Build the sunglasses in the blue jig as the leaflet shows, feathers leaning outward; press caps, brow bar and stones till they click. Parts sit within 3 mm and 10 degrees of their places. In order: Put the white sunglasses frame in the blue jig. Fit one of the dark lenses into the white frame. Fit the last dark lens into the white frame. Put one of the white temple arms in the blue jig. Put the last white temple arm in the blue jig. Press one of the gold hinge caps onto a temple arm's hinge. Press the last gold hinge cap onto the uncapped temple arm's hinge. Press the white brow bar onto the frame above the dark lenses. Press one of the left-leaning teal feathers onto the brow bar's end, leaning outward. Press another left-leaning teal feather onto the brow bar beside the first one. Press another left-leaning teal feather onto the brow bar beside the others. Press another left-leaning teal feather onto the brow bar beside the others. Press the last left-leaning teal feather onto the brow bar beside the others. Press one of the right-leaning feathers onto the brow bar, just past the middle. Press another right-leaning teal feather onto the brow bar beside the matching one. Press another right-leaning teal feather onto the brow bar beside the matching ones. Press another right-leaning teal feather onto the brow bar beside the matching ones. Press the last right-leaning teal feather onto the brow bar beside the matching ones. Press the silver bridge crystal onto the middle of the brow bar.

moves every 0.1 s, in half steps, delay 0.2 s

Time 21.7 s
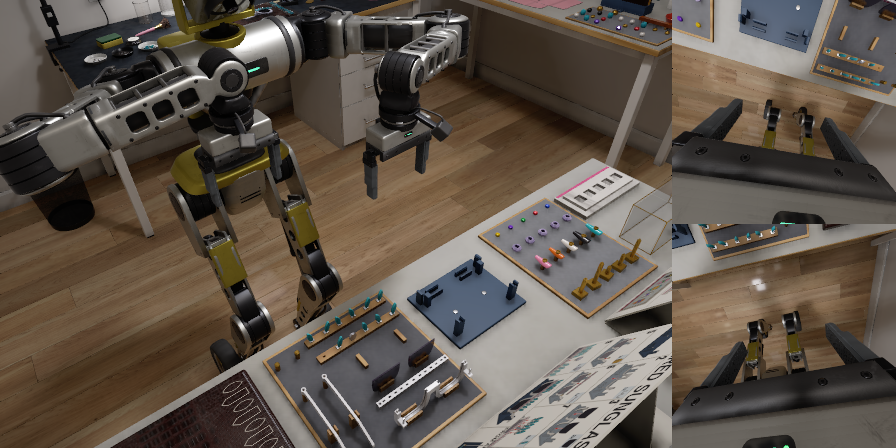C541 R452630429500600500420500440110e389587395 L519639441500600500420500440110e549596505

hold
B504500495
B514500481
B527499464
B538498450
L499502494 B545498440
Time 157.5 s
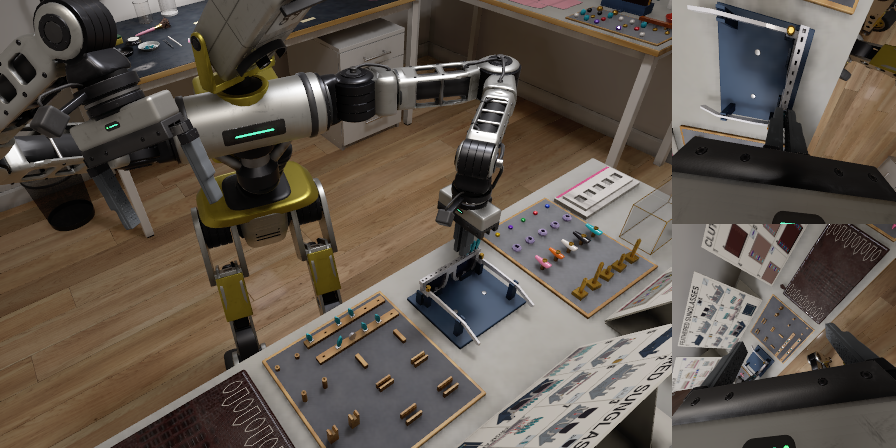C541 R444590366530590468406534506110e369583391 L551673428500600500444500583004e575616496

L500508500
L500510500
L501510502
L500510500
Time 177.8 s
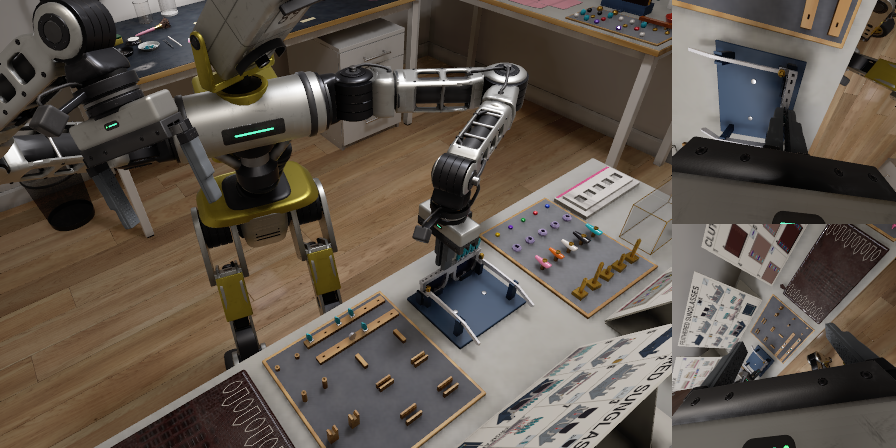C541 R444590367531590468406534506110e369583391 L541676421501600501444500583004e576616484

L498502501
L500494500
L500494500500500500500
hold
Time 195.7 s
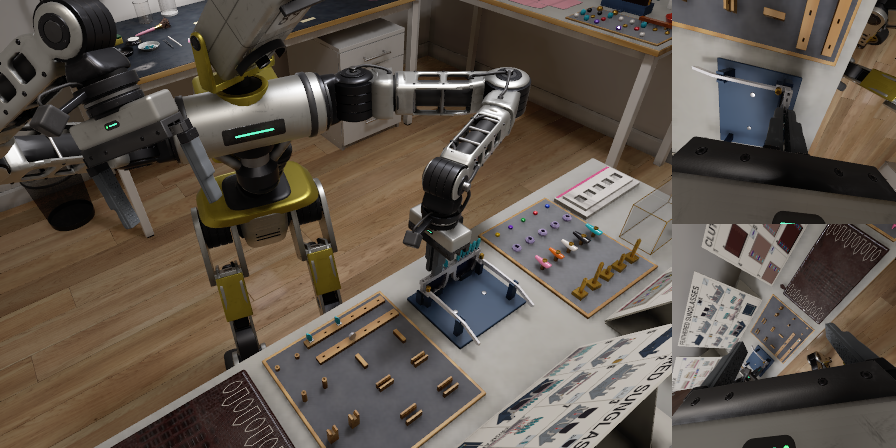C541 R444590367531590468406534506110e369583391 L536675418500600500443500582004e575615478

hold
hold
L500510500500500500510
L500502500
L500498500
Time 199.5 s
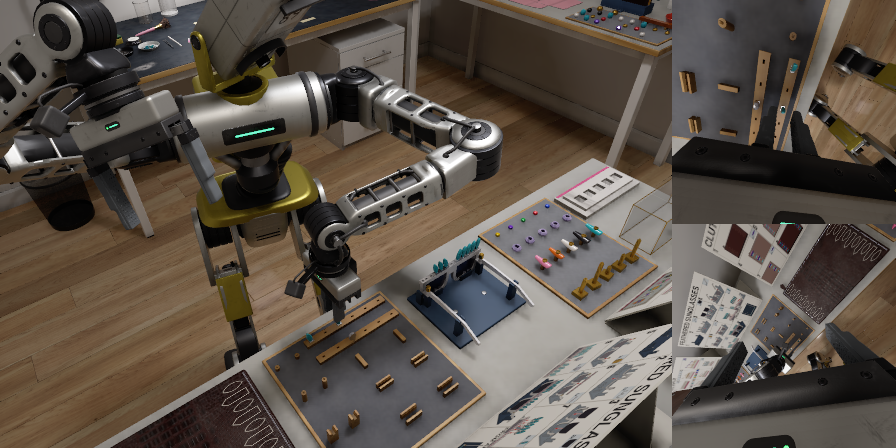C541 R444590366530590468406534506110e369583391 L487683399500600500443500582020e551616432

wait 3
L501514502500500500497
L501528502500500500494
L500532500
L500526500
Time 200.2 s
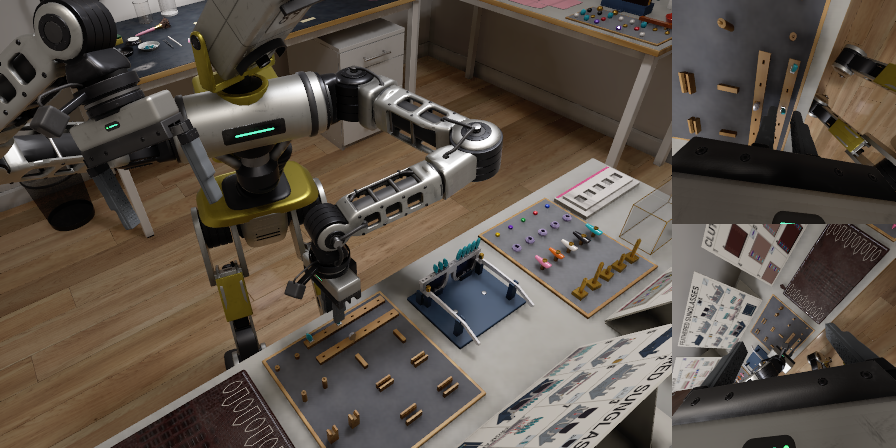C541 R444590366530590468406534506110e369583391 L487685400500600500443500582014e551618432

hold
L500504500
hold
L500500500500500500486
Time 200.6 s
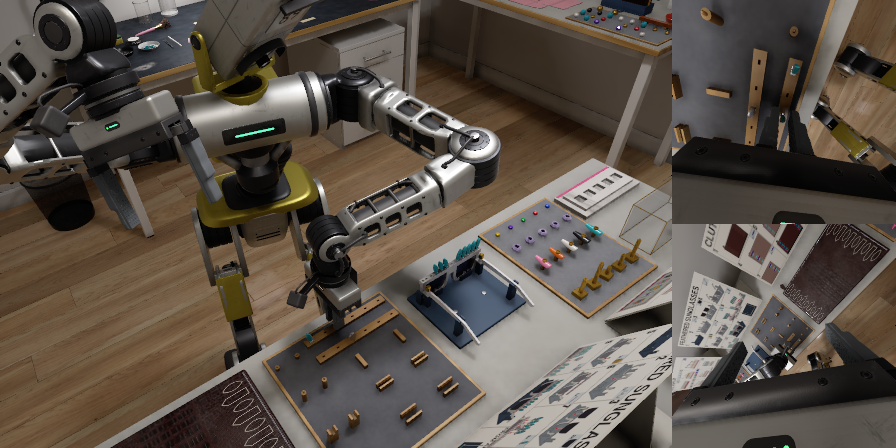C541 R444590366530590468406534506110e369583391 L487689400500600500443500582014e551620432

hold
hold
hold
hold
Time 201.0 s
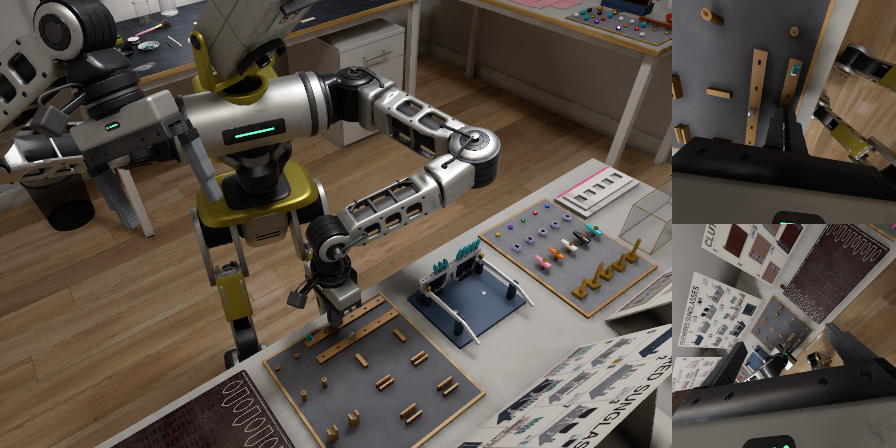C541 R444590366530590468406534506110e369583391 L487689400500600500443500582004e551620432

hold
L500482500
L500462500
L503448500
L505446503
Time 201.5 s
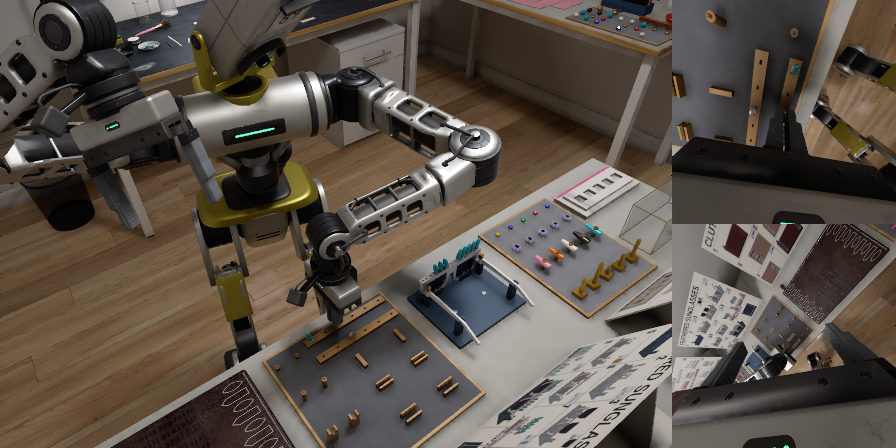C541 R444590366530590468406534506110e369583391 L487685399500600500443500582004e551618432

L510448505e508464509
L514450504e511468512
L519456507
L524462509
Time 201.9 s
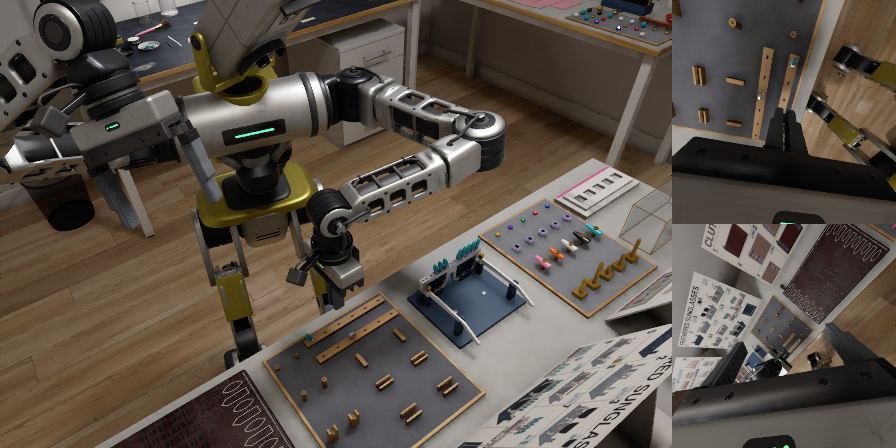C541 R444590366530590468406534506110e369583391 L489674400500600500443500582004e553611434

L529466509
L533470511
L537476512
L543482516
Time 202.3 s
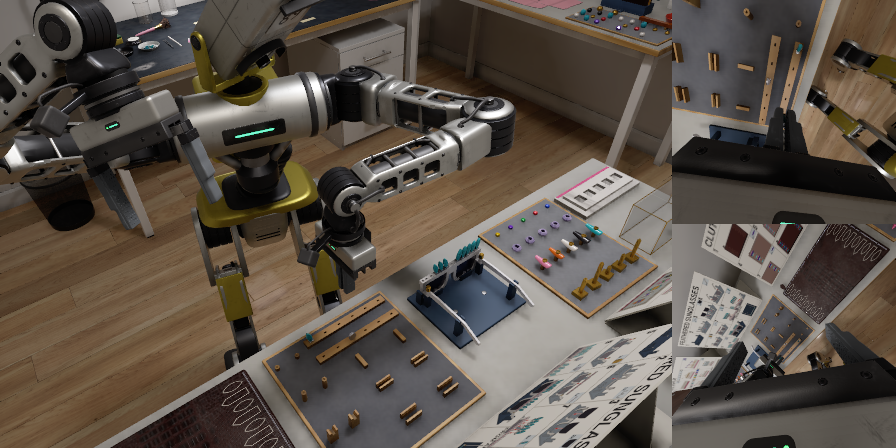C541 R444590366531590468406534506110e369583391 L496666402500600500443500582004e558608440

L547486517
L553490518
L564496521
L573498526e537502569
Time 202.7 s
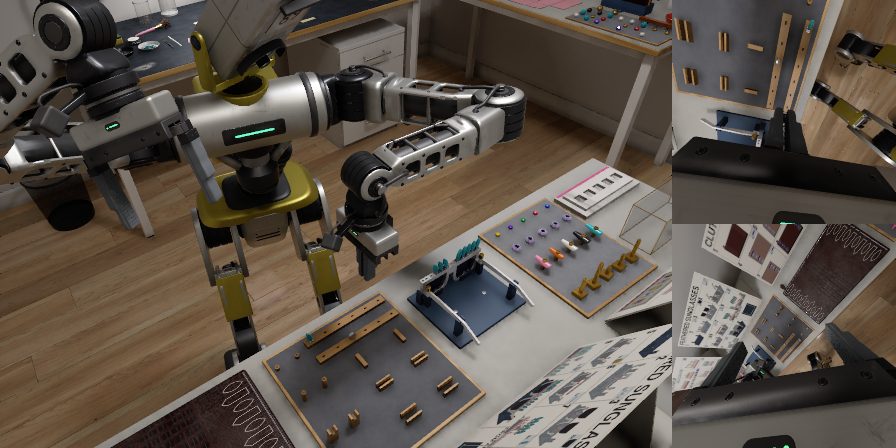C541 R444590366531590468406534506110e369583391 L506662406500600500443500582004e565608449

L582500529e536500580
L582500529
L571508526
L554516519
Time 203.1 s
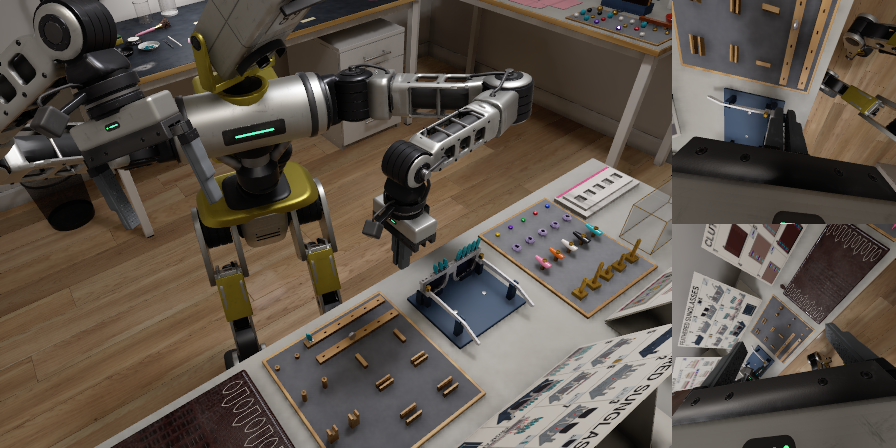C541 R444590366530590468406534506110e369583391 L523662412499600500443500582004e572609466

L536532514
L522542510
L511542506
L507534505
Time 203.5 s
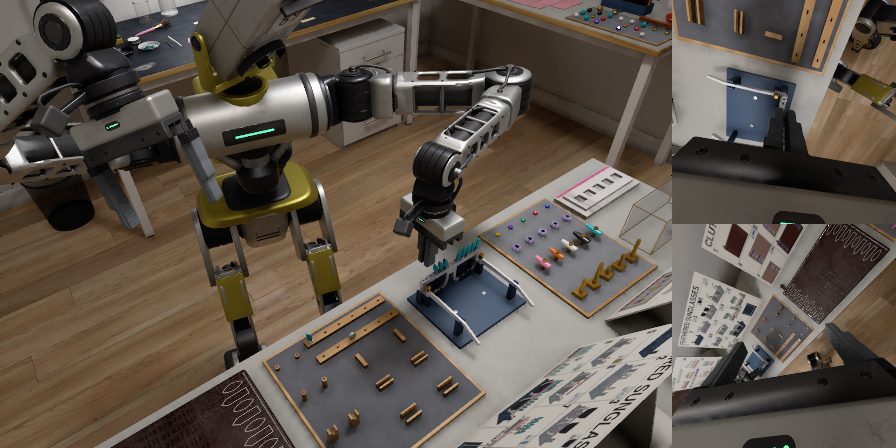C541 R444590366531590468406534506110e369583391 L532669415500600500443500582004e575613474

L504518502
hold
hold
hold
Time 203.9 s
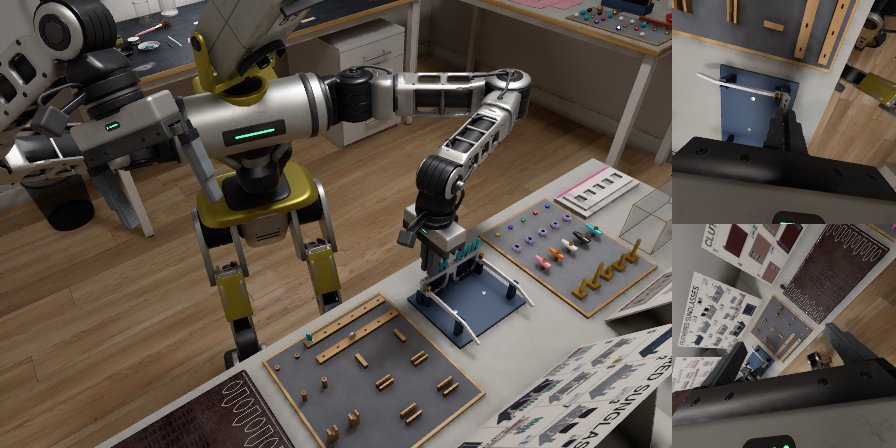C541 R444590366530590468406534506110e369583391 L533673416500600500443500582004e575614475

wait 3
L500502500
L500506500
L500508500501502502500
L500510500
L500510500500500500500
L500510500
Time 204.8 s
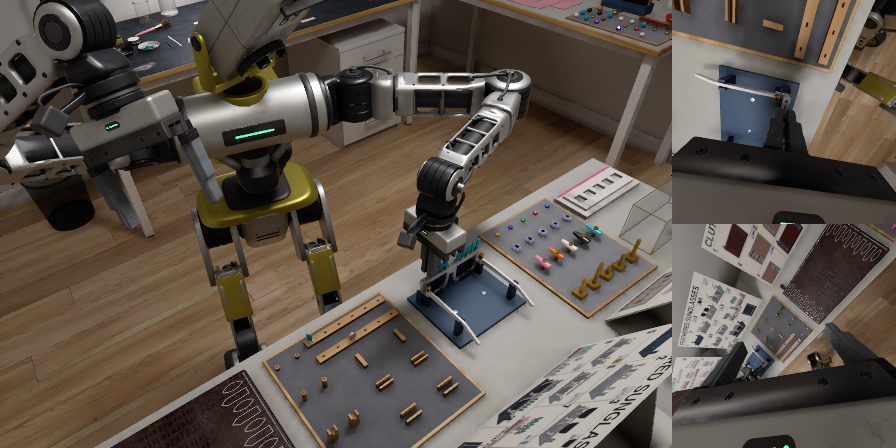C541 R444590366530590468406534506110e369583391 L533675416499600501443499582004e575615475

L498510501
L500510500
L500514500
L500518500
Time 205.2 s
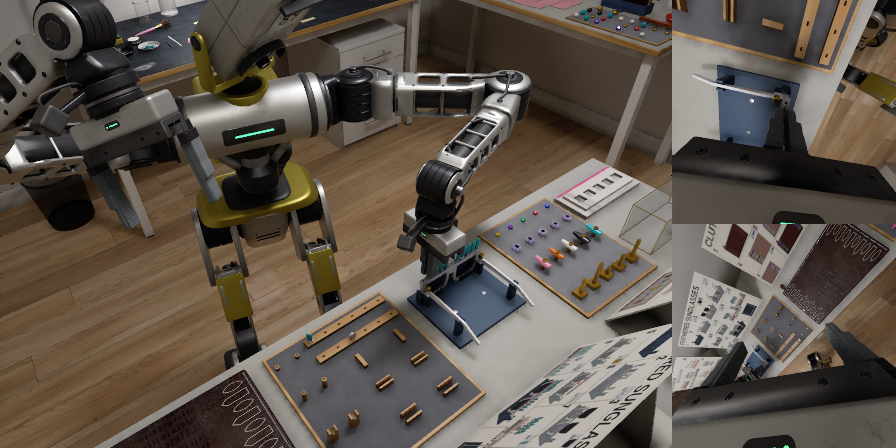C541 R444590366531590468406534506110e369583391 L533676416500600500443500582004e575615475

L500520500
hold
hold
L500510500500500503510
L500502500
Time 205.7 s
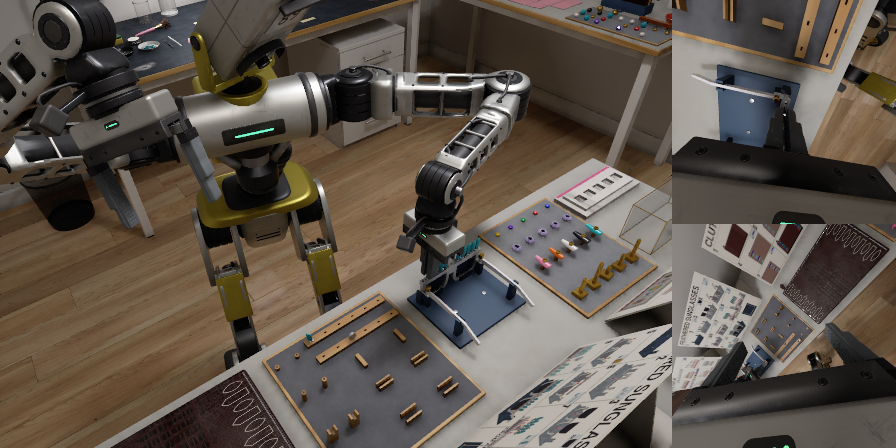C541 R444590367531590468406534506110e369583391 L533676416500600500443500582004e575615475

L500500500500500500500
hold
hold
hold
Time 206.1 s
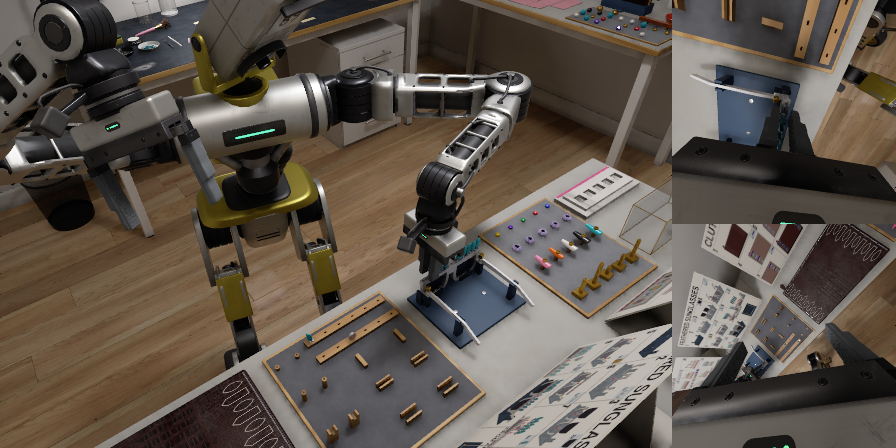C541 R444590366530590468406534506110e369583391 L533676416500600501443499582014e575615475

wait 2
L500480500
L500462500
L493452498e499478496
L488452495
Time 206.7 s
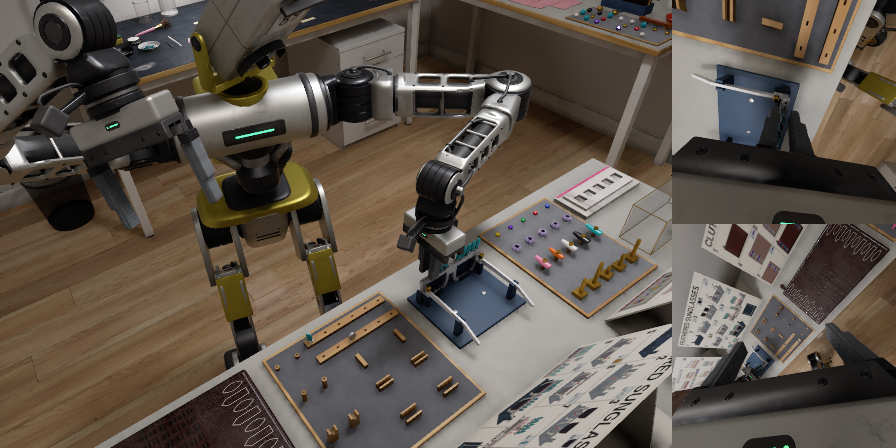C541 R444590366530590468406534506110e369583391 L533673416500600500443499582014e575614475

L477460489
L467472484
L452486478
L437494473500500500503
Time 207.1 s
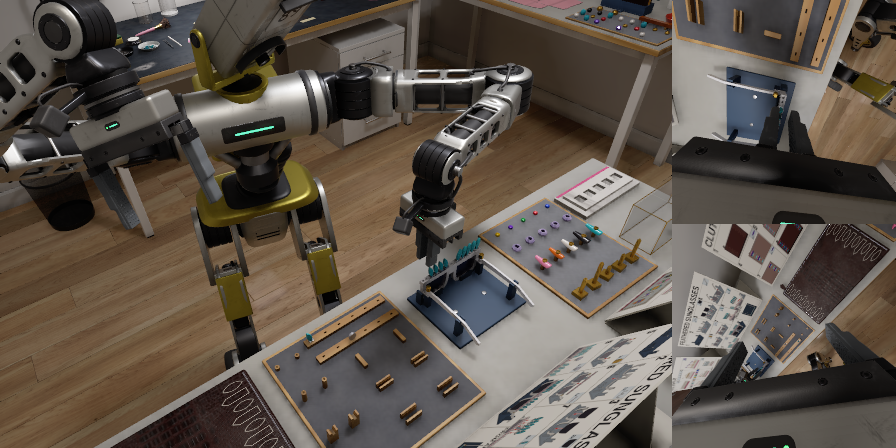C541 R444590366530590468406534506110e369583391 L529664414500600500443500582014e574610470

L417498463e467486417
L402500455e455486404
L392500453e439486397
L390500453
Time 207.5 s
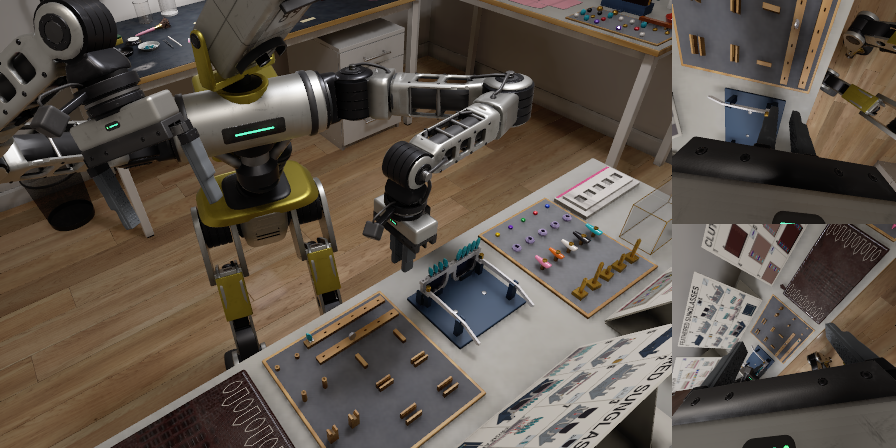C541 R444590366530590468406534506110e369583391 L514662408500600501443500582017e566608452

L395500454
L404500457498500501503
L420504466
L437506473
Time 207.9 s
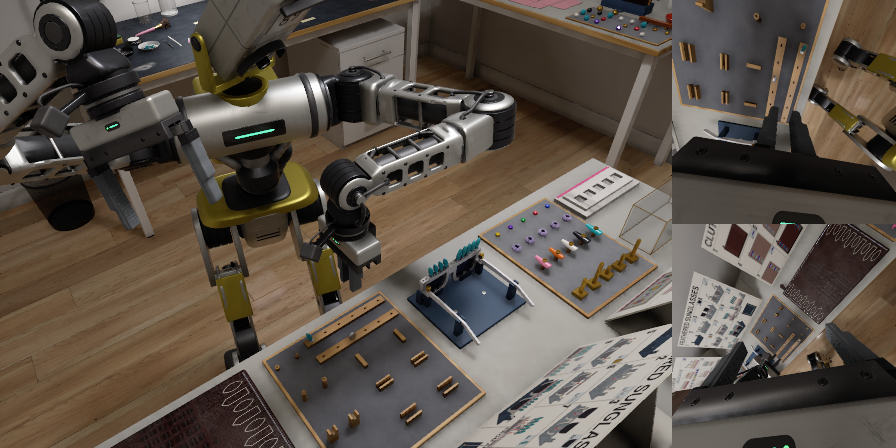C541 R444590366530590468406534506110e369583391 L490662397500600501443499582018e550606432

L453514477
L464526484e470508478
L475538490e478512484
L485548492
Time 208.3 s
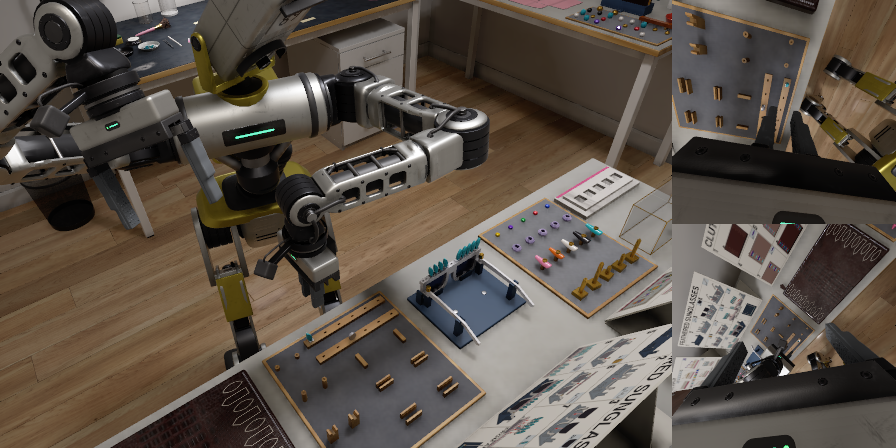C541 R444590366530590468406534506110e369583391 L477665392500600501443500582020e540608425

L493558495
L499564498
L500552500
L500536500
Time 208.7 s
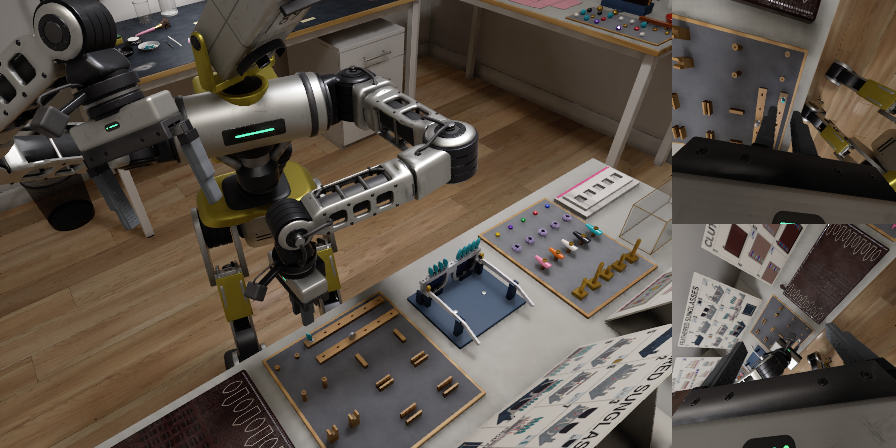C541 R444590366530590468406534506110e369583391 L474676390500600500443500582020e538614423

L500518500
hold
hold
hold
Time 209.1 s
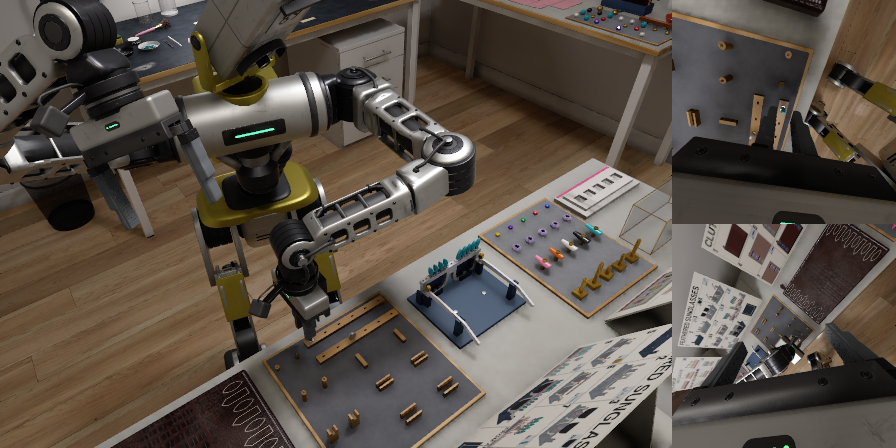C541 R444590366530590468406534506110e369583391 L474683390500600500443500582020e538617423

L500500500
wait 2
L500514500500500500497
L500530500499498498494
L500532500
L500524500500500500500
L498514501
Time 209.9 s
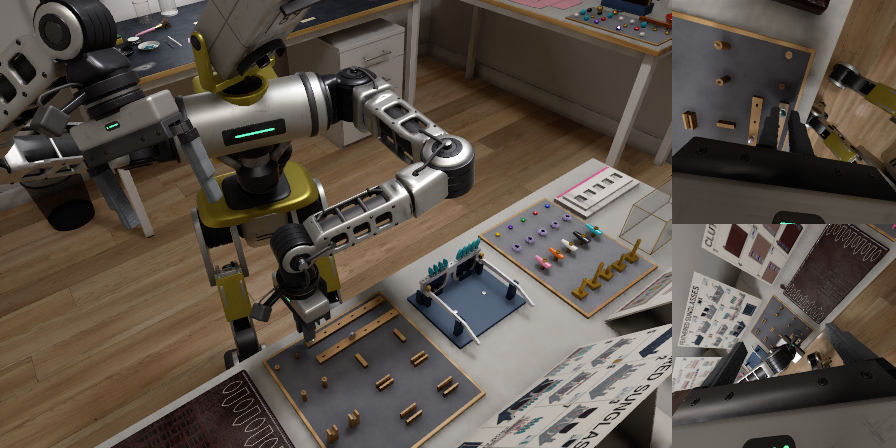C541 R444590366530590468406534506110e369583391 L474687390500600500443500582014e537619422

hold
hold
L502500499500500500486
hold
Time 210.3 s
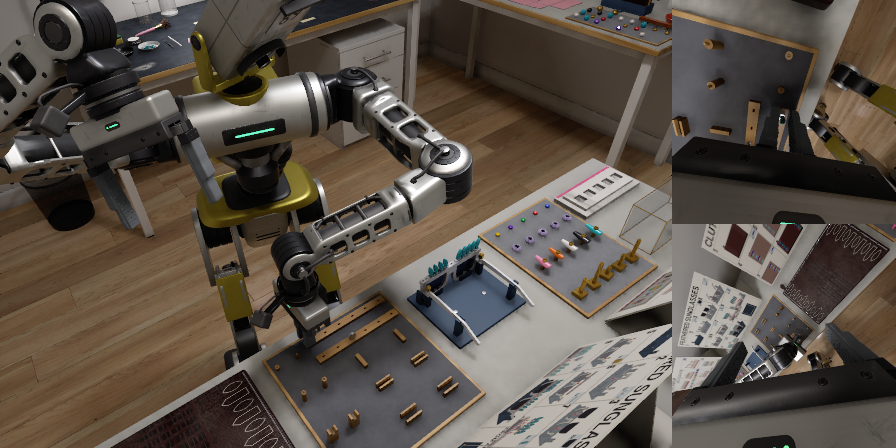C541 R444590366530590468406534506110e369583391 L474689390500600500443500582014e537620422

hold
hold
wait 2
L500480500e504484502
L501458502e507470502
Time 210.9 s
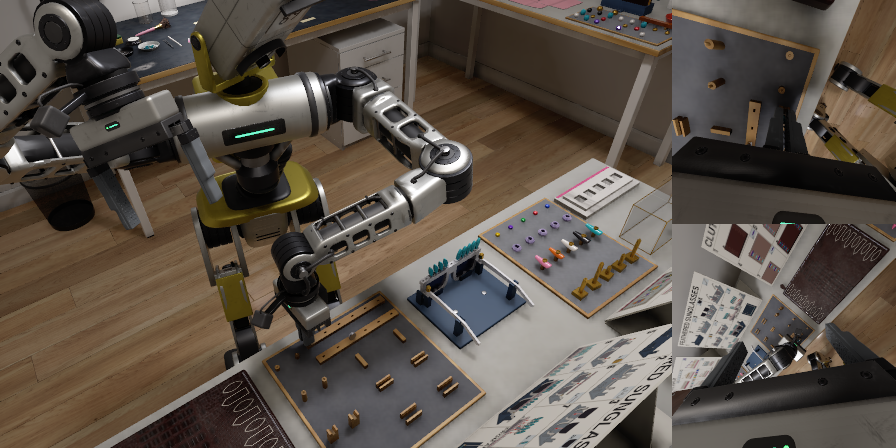C541 R444590366530590468406534506110e369583391 L474689390500600500443500582004e537620422

L503446503
L508442503
L514444504
L518450508
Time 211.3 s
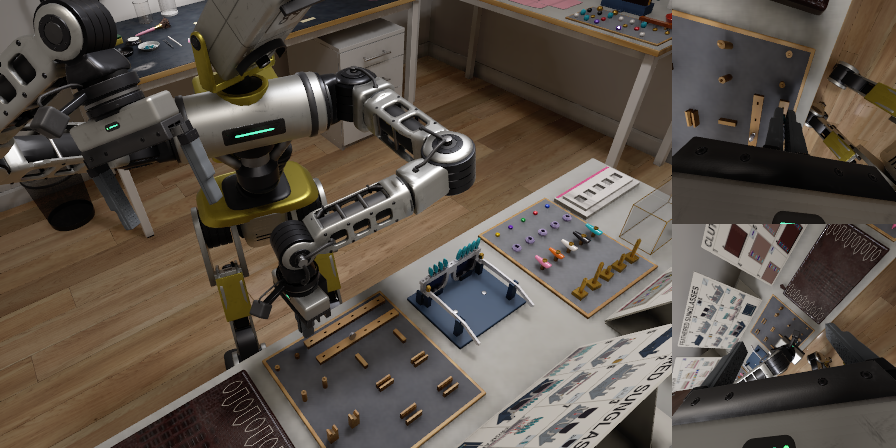C541 R444590366530590468406534506110e369583391 L475680391500600500443500582004e539614423

L523456511
L529460512
L533466513
L537472515
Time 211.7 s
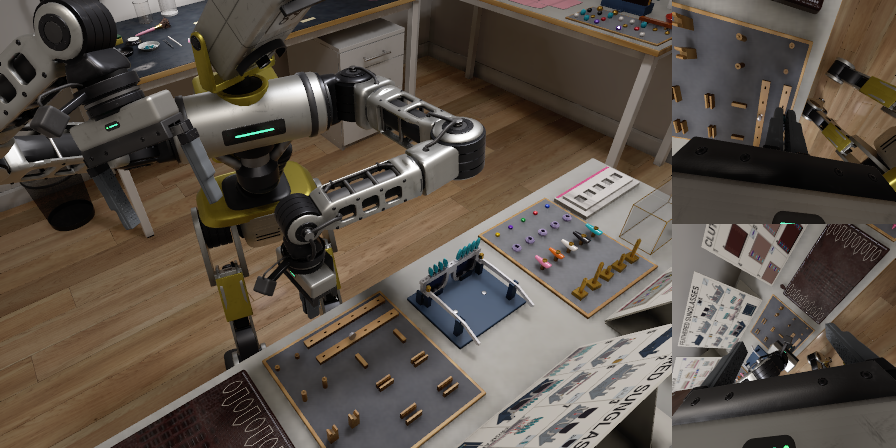C541 R444590366531590468406534506110e369583391 L479669393500600500443500582004e544609427

L543478518
L550484520e540488537
L555490523e543488542
L563494527
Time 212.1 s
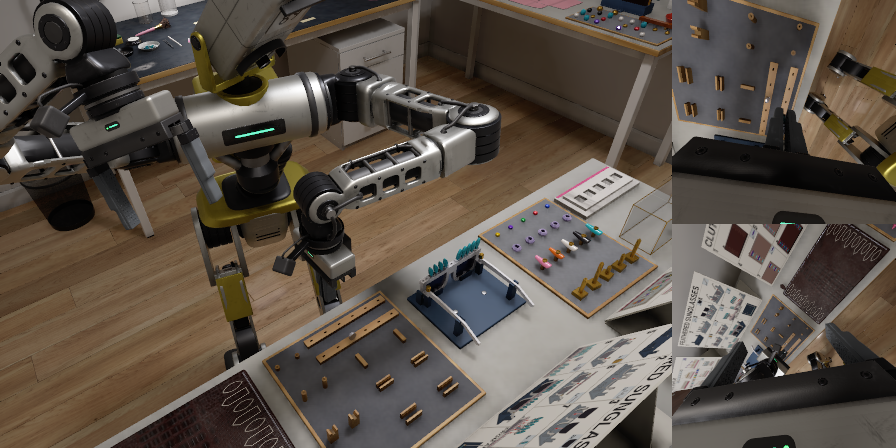C541 R444590366531590468406534506110e369583391 L488664396500600500443500582004e552606434

L580498534
L597498540
L605500544
L602502543
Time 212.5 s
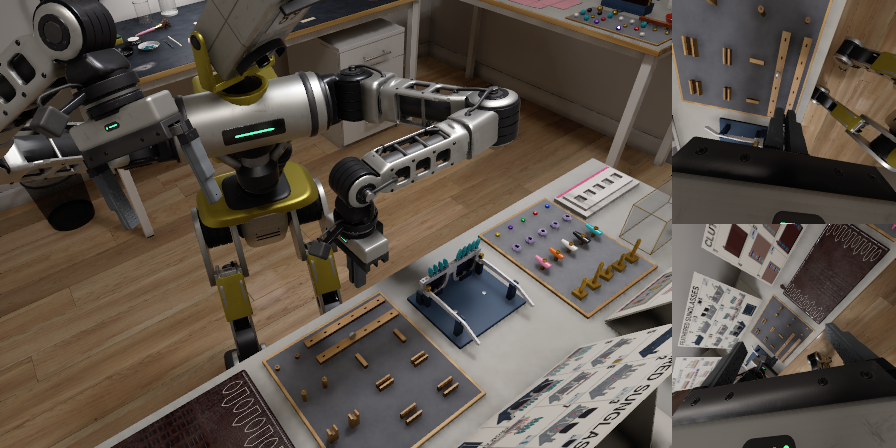C541 R444590366531590468406534506110e369583391 L504662403500600500443500582004e564607448

L584506535
L563512527
L543528518502502499500
L527544513e509510529
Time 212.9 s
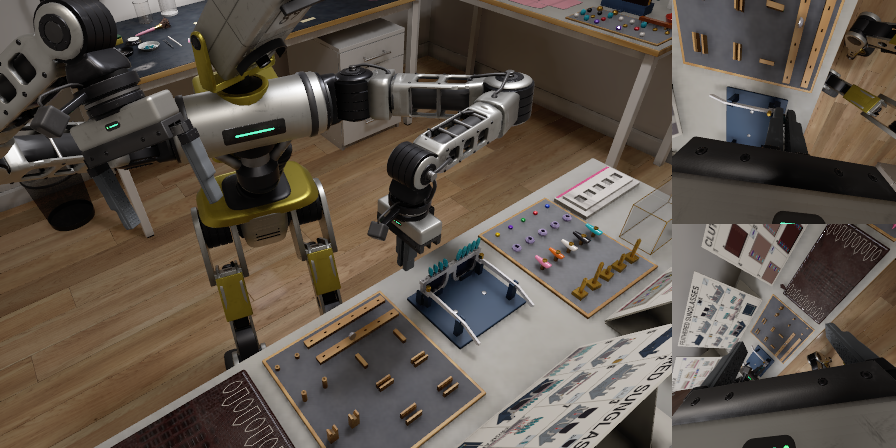C541 R444590366531590468406534506110e369583391 L524663411500600500443500582004e573610467

L517546507500500500500
L508536503
L503520503
L501506502
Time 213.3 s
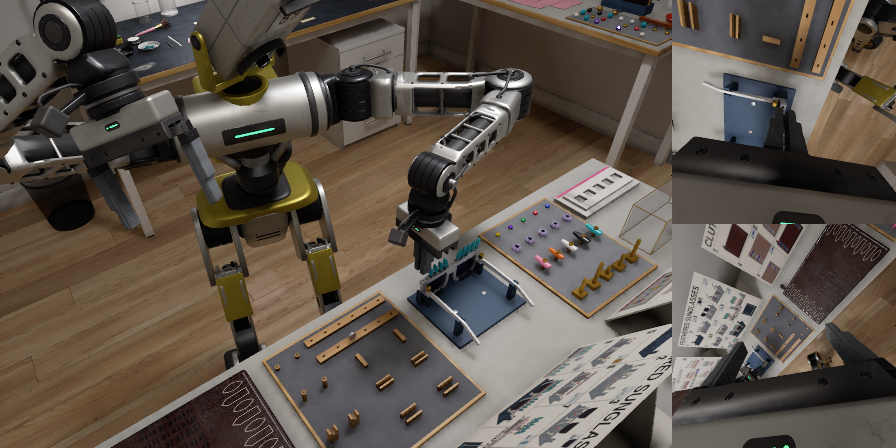C541 R444590366530590468406534506110e369583391 L530672414500600500443500582004e574613471

hold
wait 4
L500502500
L500506500
L501508502
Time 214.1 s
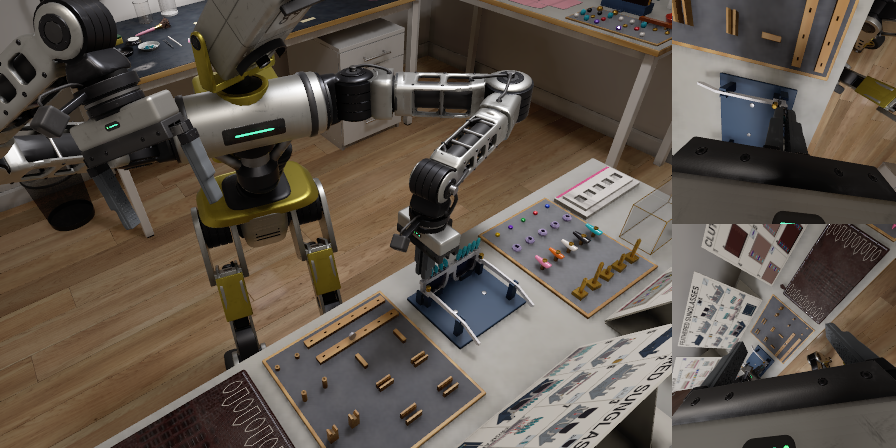C541 R444590366530590468406534506110e369583391 L530673414500600500443500582004e574613471

L501508502
L500508500
L500510500
L500510500
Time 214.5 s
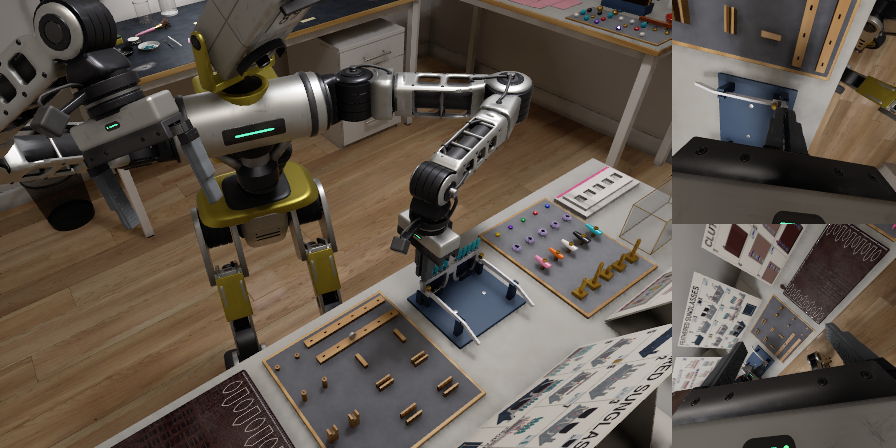C541 R444590366530590468406534506110e369583391 L530675414500600500443500582004e574614471

L500512500
L500516500
L500520500
L500520500501502502500
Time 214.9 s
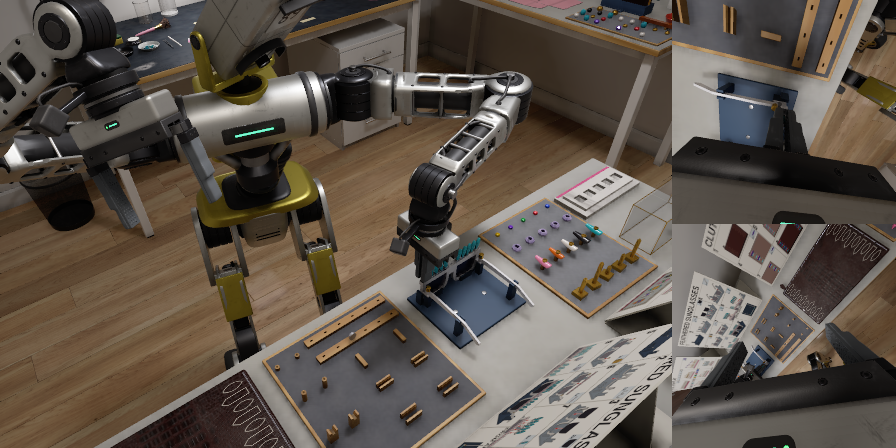C541 R444590367531590468406534506110e369583391 L530676414500600500443500582004e574614471

hold
hold
L500510500500500503510
L500502500
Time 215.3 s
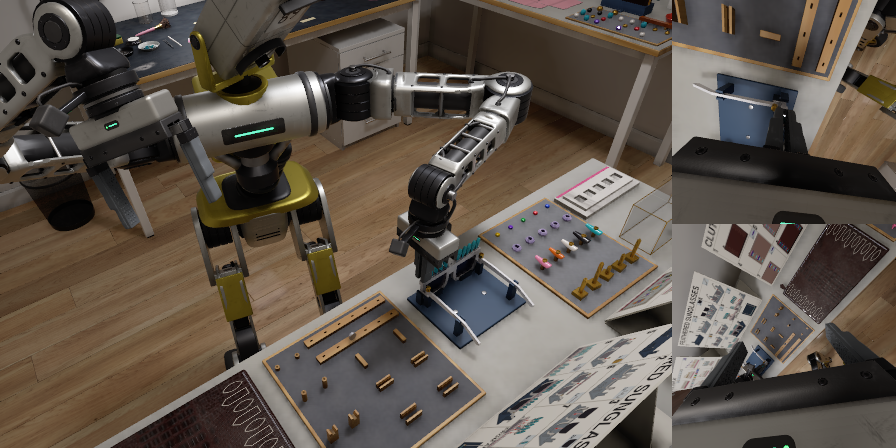C541 R444590367531590468406534506110e369583391 L530676414501600501444500583004e574614471

hold
L500494500
hold
hold
